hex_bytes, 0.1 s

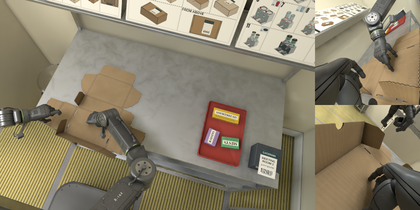R -280 1096 349, 1 100 0, -95 1 32, 45, tips 12 1 104, 13 81 105, 5 37 63, -8 34 56, -18 33 50. L -453 1012 360, 34 93 16, -84 38 -39, 29, tips 13 -11 91, 13 -68 92, 6 -37 63, -8 -34 56, -18 -33 50. Base. Camera 1829, 2 92 39, 100 -2 0

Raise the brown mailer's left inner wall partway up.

7FE8027C18008008007198008008008008008008008008008008008008008008007D285B80F85D7DF737A3C800800800800800800800800800800800800800800800800800800
